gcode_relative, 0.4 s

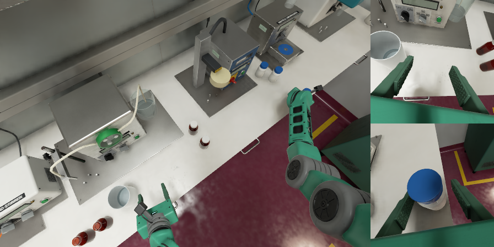R 281 -844 31, 6 -76 -64, -100 -8 0, 76. L 323 58 172, 71 -12 -69, -17 -98 0, 76. Base. Camera 247 -34 821, 32 -23 -92, -58 -81 0

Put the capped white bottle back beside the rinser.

T1 G91 G1 X-1.9 Y17.4 Z13.8
